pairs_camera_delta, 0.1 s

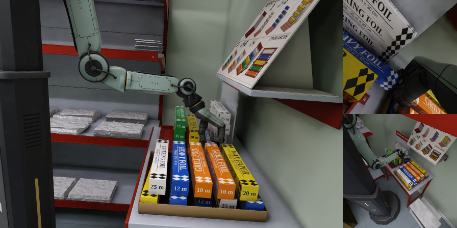R 160 134 982, -8 99 10, 100 8 1, 6, tips 20 38 148, 21 73 149, 8 53 89, -13 48 79. Base. Camera 1210, 7 -97 -25

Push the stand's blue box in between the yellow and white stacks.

position x=+1 y=-2 z=+4 rotation rx=+0.2 ry=+0.0 rz=-0.1 grip=-6 thumb thumb_x=+0 thumb_y=+4 thumb_z=-1 index index_x=+1 index_y=-3 index_z=-1 middle middle_x=+0 middle_y=+0 middle_z=-2 ring ring_x=+0 ring_y=+0 ring_z=-1 | base forward=+0 left=+0 turn_left=+0.0
